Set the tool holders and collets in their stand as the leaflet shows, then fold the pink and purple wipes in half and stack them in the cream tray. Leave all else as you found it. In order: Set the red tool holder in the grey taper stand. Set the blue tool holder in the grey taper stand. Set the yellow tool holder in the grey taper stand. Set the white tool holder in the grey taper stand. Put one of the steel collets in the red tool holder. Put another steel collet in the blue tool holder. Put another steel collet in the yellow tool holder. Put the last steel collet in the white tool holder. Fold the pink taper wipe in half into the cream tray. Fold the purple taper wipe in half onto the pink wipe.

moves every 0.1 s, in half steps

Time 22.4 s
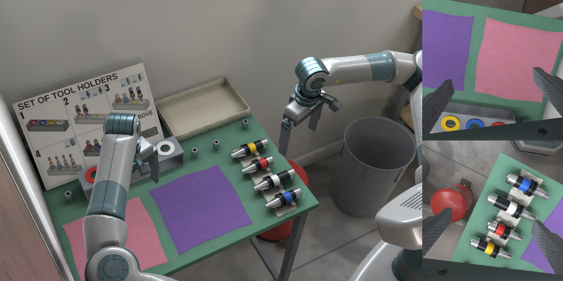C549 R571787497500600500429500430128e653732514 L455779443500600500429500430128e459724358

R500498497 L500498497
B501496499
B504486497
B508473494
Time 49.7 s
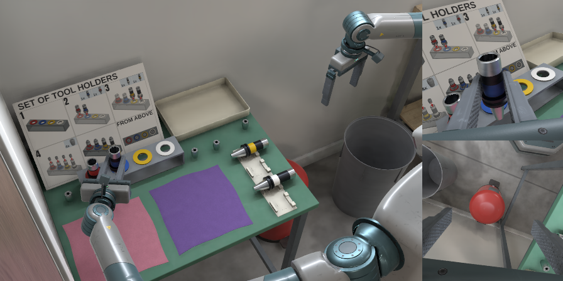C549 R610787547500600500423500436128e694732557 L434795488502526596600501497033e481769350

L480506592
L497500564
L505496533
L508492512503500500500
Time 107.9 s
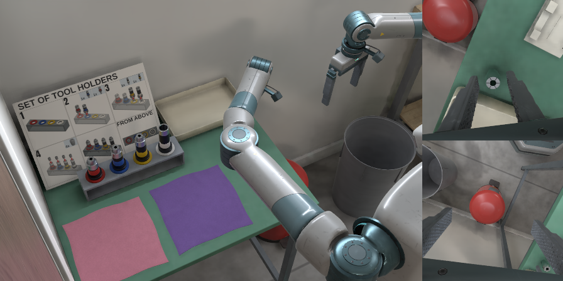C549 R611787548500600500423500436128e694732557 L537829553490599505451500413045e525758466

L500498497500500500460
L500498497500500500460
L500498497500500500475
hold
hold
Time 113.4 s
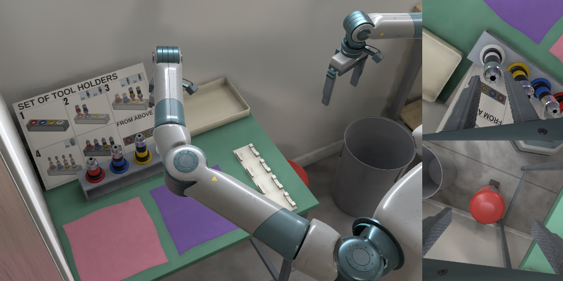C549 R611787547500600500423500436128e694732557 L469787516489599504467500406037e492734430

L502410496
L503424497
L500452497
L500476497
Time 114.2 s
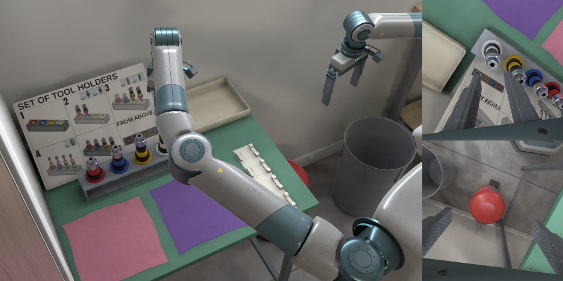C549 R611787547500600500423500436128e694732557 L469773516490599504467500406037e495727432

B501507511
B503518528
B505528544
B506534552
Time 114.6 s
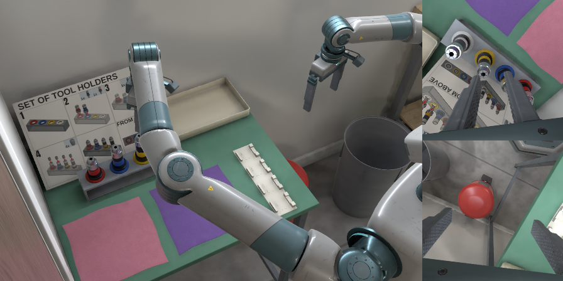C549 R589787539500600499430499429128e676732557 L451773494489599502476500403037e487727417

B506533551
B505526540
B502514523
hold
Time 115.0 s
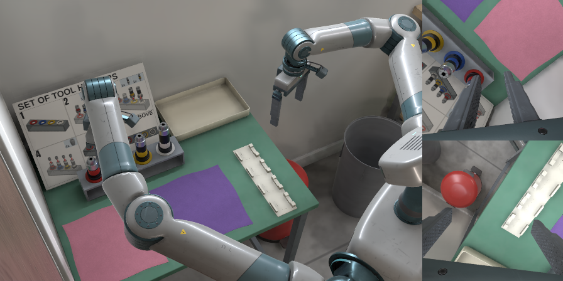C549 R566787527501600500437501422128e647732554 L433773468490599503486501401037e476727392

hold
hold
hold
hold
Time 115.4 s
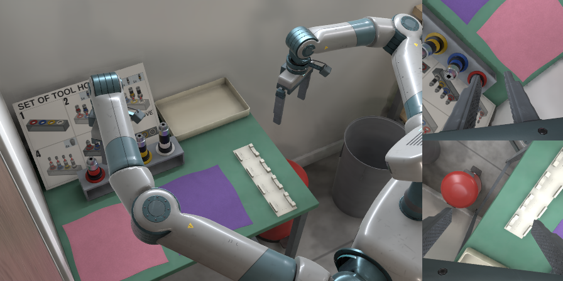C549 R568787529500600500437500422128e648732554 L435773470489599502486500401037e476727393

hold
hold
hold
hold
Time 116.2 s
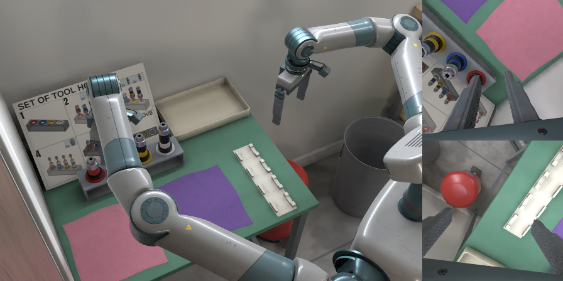C549 R567787529500600500437500422128e647732554 L435773470489599502486500401037e476727393

R481502482497510500500 L498506489500496500500
R460508466496522501490 L493514480500494500500
R435514448493534501500 L488522471500490500500
R416518435491542502494 L484528464501488502500
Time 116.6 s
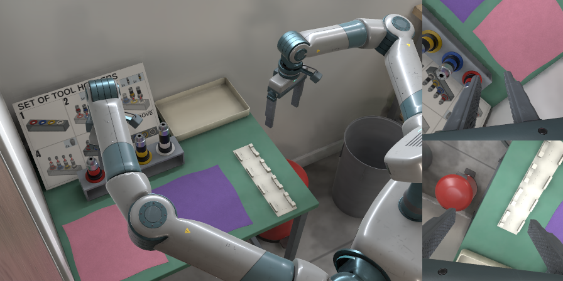C549 R560789523500600497427498431111e641732554 L433776467489599501489500401037e475728391

R408520426490548501500e404502488 L481532461500486503500
R406520423490550501494e400502484 L483534459500486503500
R404520424489550502500e402500479 L483534459498484501500
R404520424489550502493 L484532461500484500500
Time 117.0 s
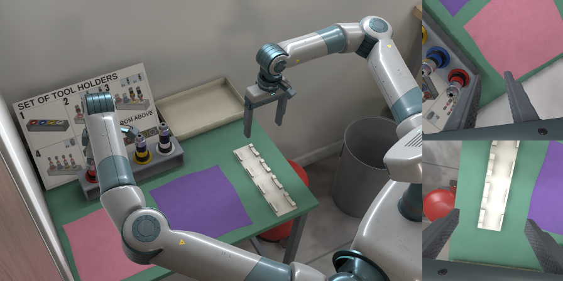C549 R544792511498600491411494455098e625732552 L430782461487599500498500400037e472731385

R404520424490550504500 L484532461500484500500
R404522424490550504494 L484532461501486502500
R404522424490550504500 L483534459500486503500
R406520426489550502493 L483534459500486503500
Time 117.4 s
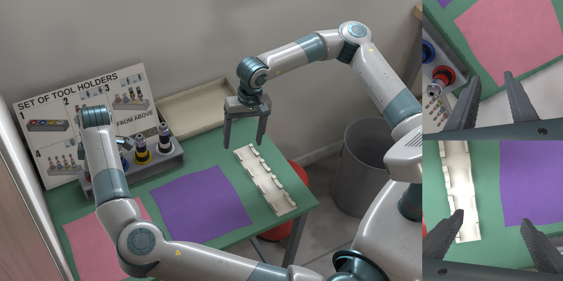C549 R528796499494599487402492482085e610734547 L427787455486599499507500400037e470735379

R404520427489550502500e416508462 L483532459498484501500
R404520427490550504494e415510458 L484532461500484500500
R404520427490550504500e419512456 L484532461500486500500
R404520427490550504494e419518454 L484534461498486501500
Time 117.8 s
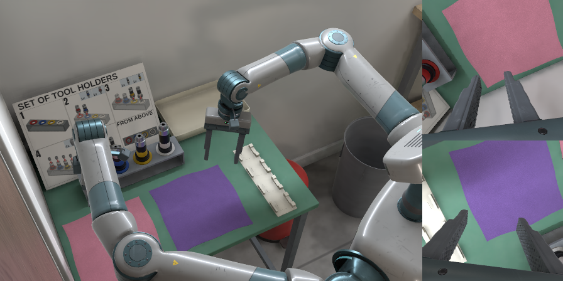C549 R512800487489598483401491512073e596735540 L424793448486599498515500401037e469738373

R404520427488550505500e422514451 L484532461500486503500
R404520427488550505493e421518447 L484532461500484503500
R405520429490550504500e424520444 L485532462500484503500
R405520429490550504494e420518437 L485532462500486500503
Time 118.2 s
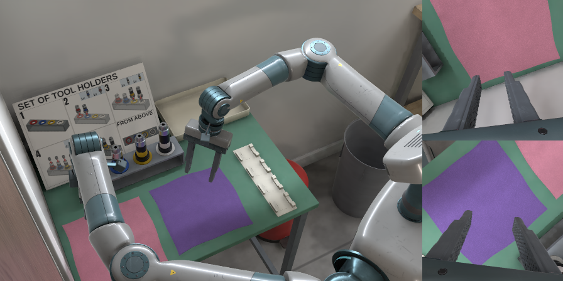C549 R496804475483597481409492540060e583737532 L420799442485599496524500403038e468741368

R404520430490550504500e423520434 L485532462500486500500
R404520430490550504493e425520430 L485532462498486501500
R404520430490550504500e431518428 L484532461500484503500
R404520430488550505494 L485532462500484503500
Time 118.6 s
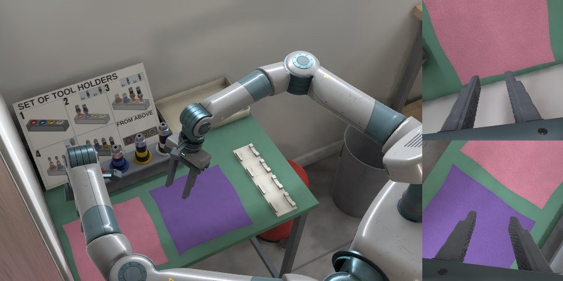C549 R479807463477596482424494565047e570739520 L417805436485599495532500405040e467744364

R405520431488550505500 L484532464500486503500
R405520434490550504494 L484534464498486501500
R408532435490548504500 L487544464498486501500
R413544438491546502500 L487558464498486501500
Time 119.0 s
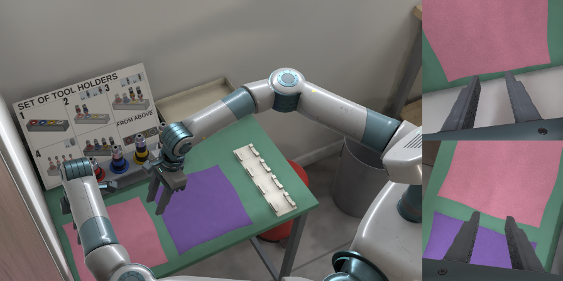C549 R463812452471594483445498584041e559742506 L414812429485599493540499408040e467747360

R435560453493534504500 L490570474501490502500
R462568472495522504500 L494572484501494502500
R484552490 L500552494
L504526499
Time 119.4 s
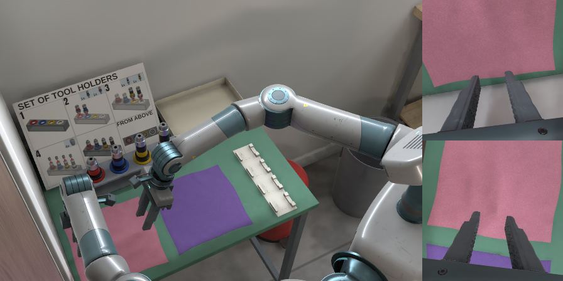C549 R456822447468593484456500590041e553749497 L413823427485599493543500410040e467753358

hold
hold
hold
hold
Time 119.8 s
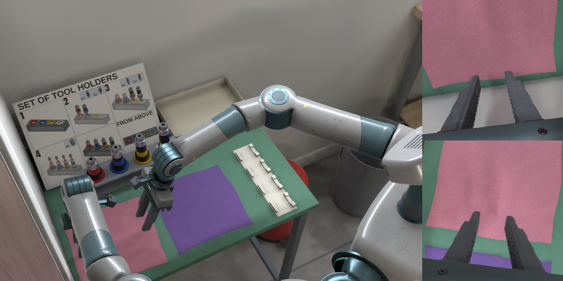C549 R456823447467593484457500590041e553750497 L413823426485599493543500410040e467753357

hold
hold
R507496502 L504494505
hold
L504494505
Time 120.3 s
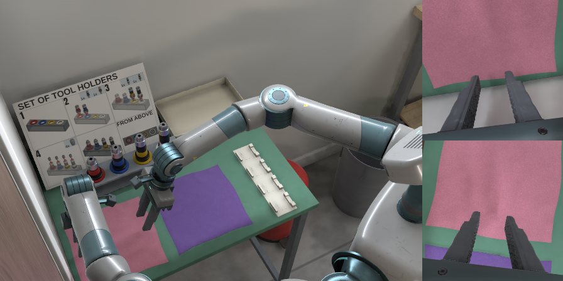C549 R456823448467593484457500590041e554750497 L413823427485599493543500410040e467753358

hold
hold
hold
R504516499 L503518500
R506536500502502499500 L502538499
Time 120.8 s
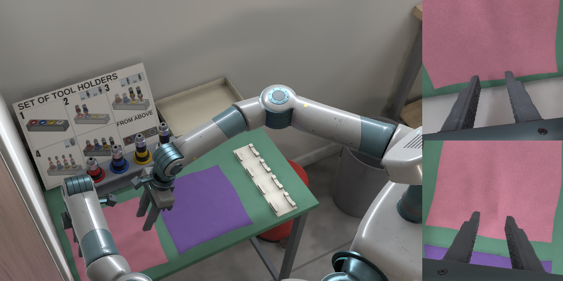C549 R456824447468593484457500590041e554750497 L413824427485599493543500410040e467753358

R506554500 L500554497
R504556502 L499556498
R503548500 L499548498
R504536502 L503536500
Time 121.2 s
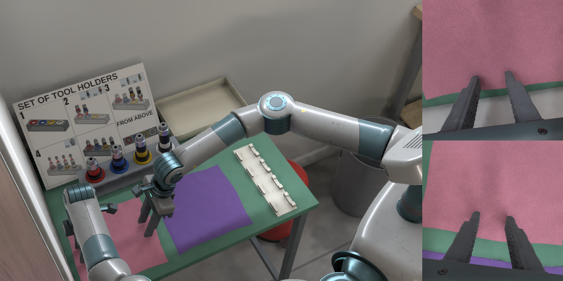C549 R456833448468594485457500590041e553755496 L412833427485599493543500410040e467758359

R504520502 L504522499
hold
hold
R503500500500500500497
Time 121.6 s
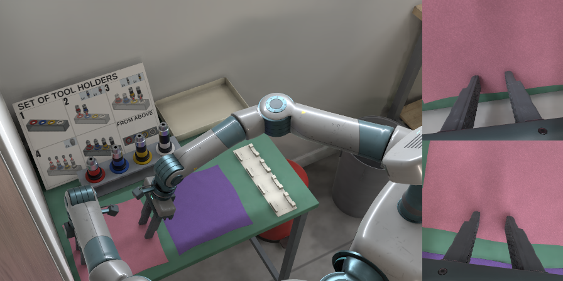C549 R457835448468594485457500590041e553757496 L412835427484599493543500410040e467759359

R503500500500500500509
hold
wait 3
R503502500500500500492 L503502500499500498490
R503502500502500499490 L503502500500500497490
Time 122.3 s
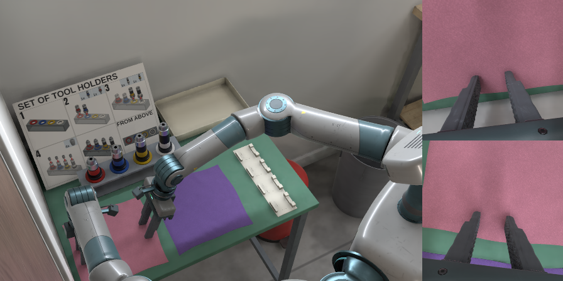C549 R457835448468594485457500590039e553757496 L412835427485599493543500410040e467759359

R503502500500500497490 L503502500500500497490
R501502502502500496490 L503502497502500496490
R501502502502500496500
R503502500503500497490 L502502499502500496490
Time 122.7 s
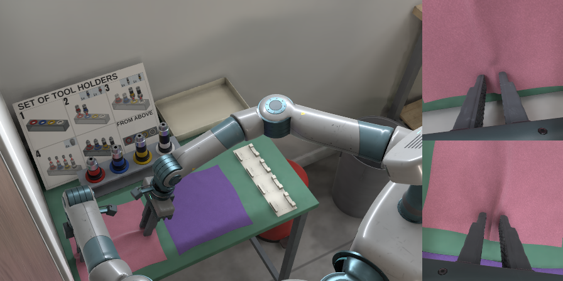C549 R456835448470594485457500590021e553757495 L413835427487599494543500410022e467759360

R503502500503500497490
R503502500502500496490 L502502499500500497494
R503502500502500496494 L502502499500500497494
R503502500502500496495 L502502499502500496500
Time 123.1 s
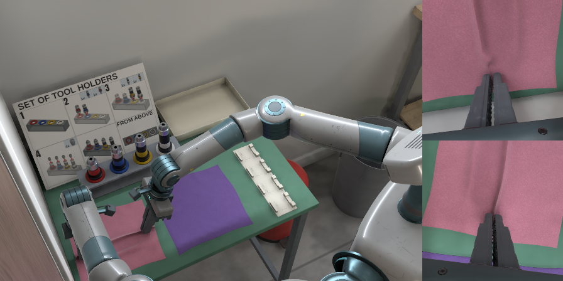C549 R456835448472595486457500590003e552757493 L413835427489599494543500410005e467760360

hold
hold
hold
L502500499500500503500
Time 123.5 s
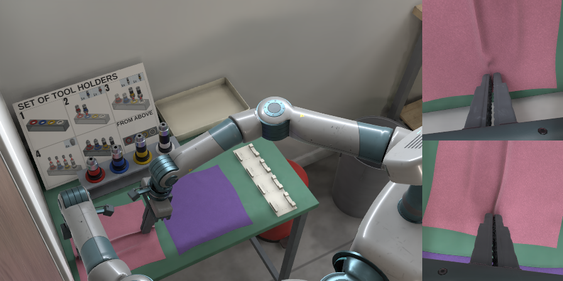C549 R456835448473595487457500590002e551757492 L413835427490599495543500410005e467760360

R503496500498500504500 L502496499498500507500
R503488500495500510500 L502490499495500512500
R504478502495500510500 L502480499495500510495
R504468502 L502468499
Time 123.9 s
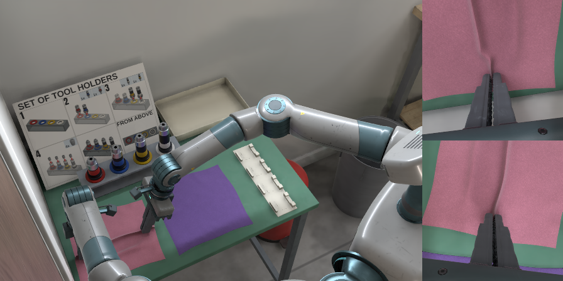C549 R456834448469594485457500590002e553756495 L412835427486599493543500410002e467759359

R506454500 L503452500
R506442500 L502440499
R506426500 L502428499
R506416500 L503416500
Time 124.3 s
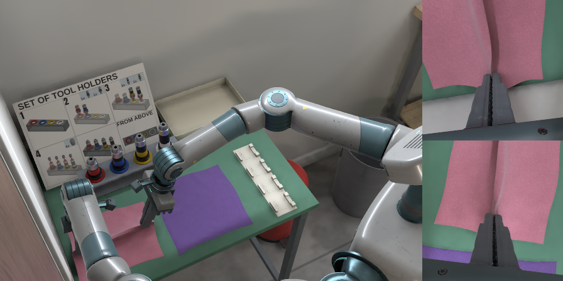C549 R457825448468594485457500590002e554751497 L412826427485599493543500410002e467755358

R506408500 L501408502
R504406499 L503404500498500501500
R504406499 L503406500
R504410499 L503410500
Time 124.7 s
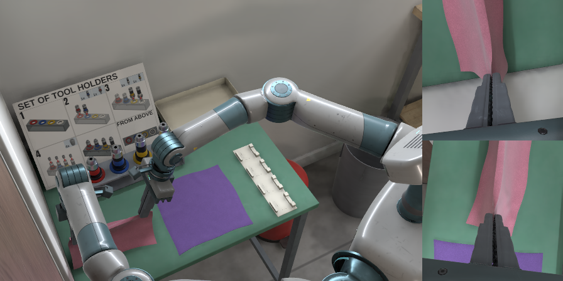C549 R457810448468594485457500590002e554743498 L412811427485599493543500410002e467748358

R503420500 L503420500
R503430500 L503430500
R503446500 L503444500
R504458499 L503458500
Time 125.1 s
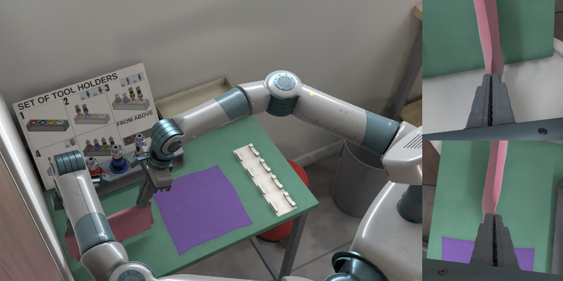C549 R457798448468594485457500590002e554736497 L412799427485599492543500410002e467742360

R506476500 L503474500
hold
hold
R503496500
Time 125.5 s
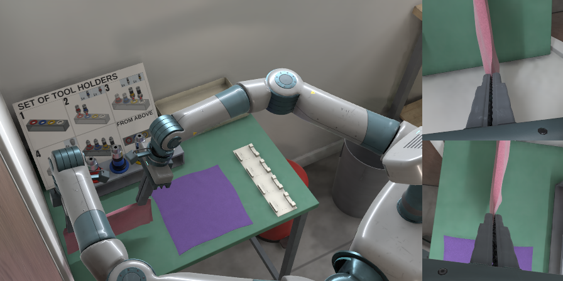C549 R457796448468594485457500590002e555735497 L412796427485599492543500410002e467741360

hold
hold
hold
hold
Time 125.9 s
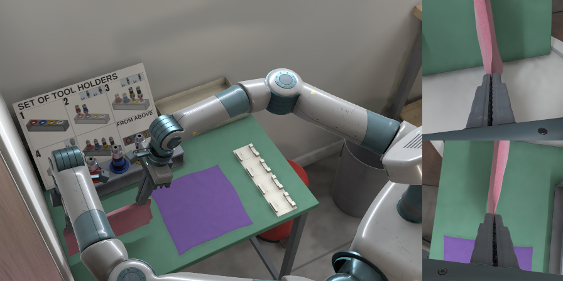C549 R457796448468594485457500590002e555735497 L412796427485599492543500410002e467741360

L504498499
hold
hold
hold
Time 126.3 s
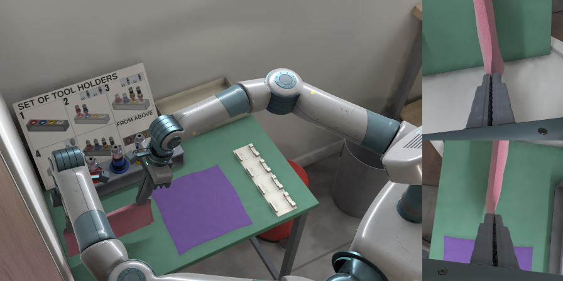C549 R457796448468594485457500590002e555735497 L412796427485599492543500410002e467741360

hold
B499494498
B498482494
B497469491
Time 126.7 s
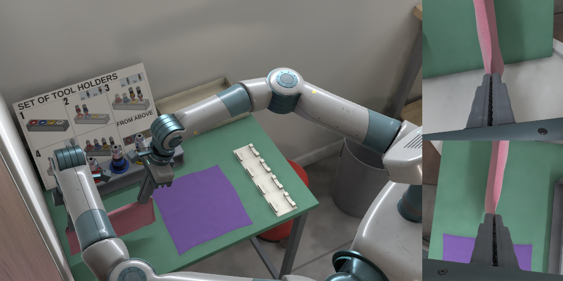C549 R459796450469594486458500591002e558735500 L414797430485599493542500409002e469741363

B496457487
L508492506 B495448483
B495442482
B494440482
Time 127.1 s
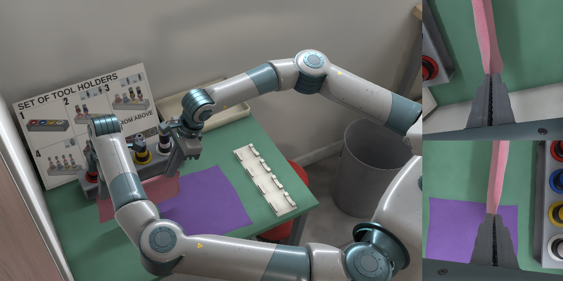C549 R478795475467594487462500593002e579734519 L433796457484598493538499407002e484740387

B494441482
B494445482
B495452484
B496462488
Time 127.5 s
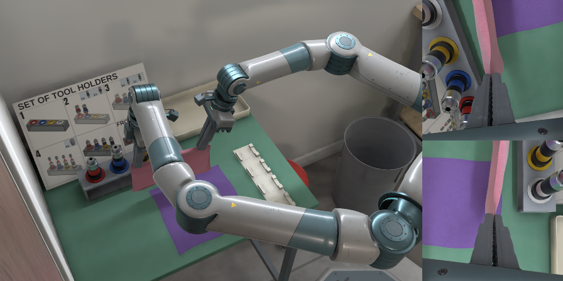C549 R500795500467594488467500594002e602735537 L454796484484598494533499406002e501741411

B498474492
B499487495
hold
hold
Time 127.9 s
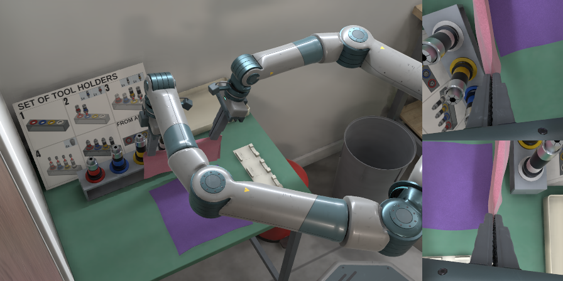C549 R507796507466593489469500595002e610735543 L460796492484598494531499405002e506741418

hold
hold
hold
R506496500 L506496500
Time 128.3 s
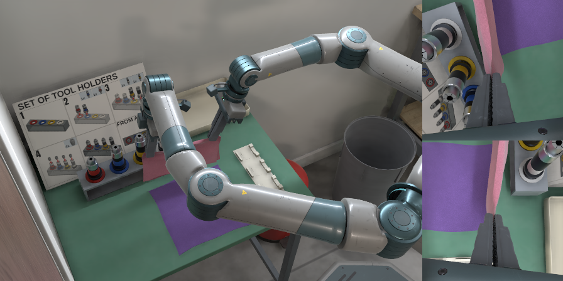C549 R507796507467594489469500595002e610735543 L460796491484599494531500405002e506741418

R515494505501500502500 L515492505501500502500
R538486519505500503500 L539484517505500503500
R568474541510498505500 L569472536510498505500
R594464559512496505500 L596460552512496505500
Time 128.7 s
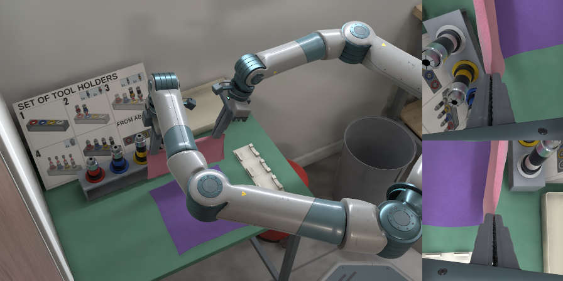C549 R510795508466593490469498595002e614732548 L463795493483598496532502405002e506740417

R610458568514494507500 L612454561515496505500
R616456571515494505500 L618454564515496505500
R614456573515494505500 L618454564517496504500
R611456575517494504500 L615456567517494504500
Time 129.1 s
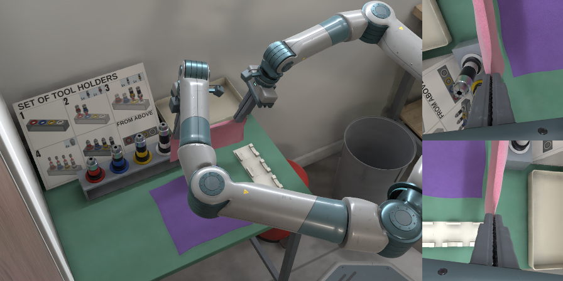C549 R529787521461592498466488593002e630725563 L483788504479598505534512407002e506738418

R601462587518494505500 L604462576518494505500
R584470602521494506500 L587468594519494507500
R556482616521494506500 L560482607521494508500
R523496623521494506500e559500534 L525494616524494509500
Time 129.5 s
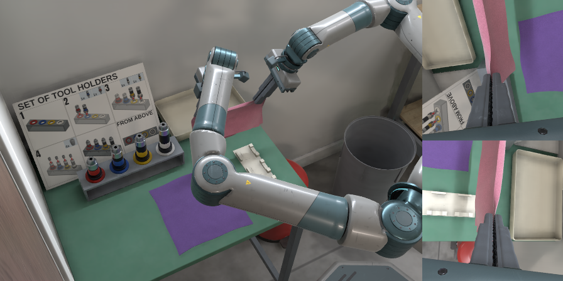C549 R543782537457590507463476590002e646721573 L497782518475596514536523410002e508736426

R489510624519496507500 L492508616522494510500
R464520620519496507500 L466518613521496508500
R449524614518496505500 L449524606519496510500
R440526611517496507500 L439526604519496510500
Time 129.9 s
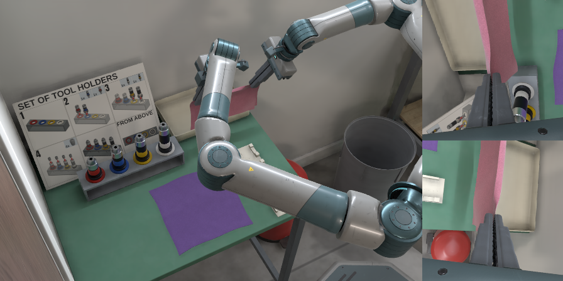C549 R539785557454588515462465586002e650724576 L494785537471593523538534414002e512739438

R436526609518496508500 L438528602519496510500
R436528609518496508500 L438528602519496510500
R438528608518498508500 L438528602518498511500
R438528608516498510500 L437528601518498511500
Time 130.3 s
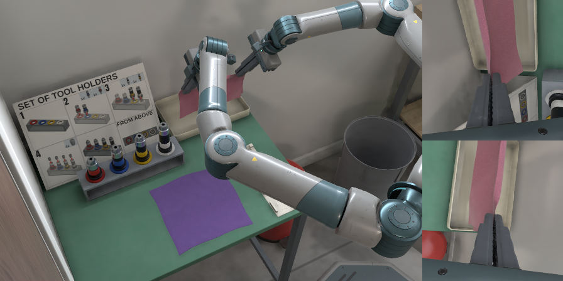C549 R528790575451584521461457581002e646730575 L484790555466589532538544419002e516743449

R435528608518498511500 L437530601518496511500
R435528608519496510500 L437528601518496511500
R443534595518496508500 L443536590516496510500
R455548576514498507500 L454548572512498508500
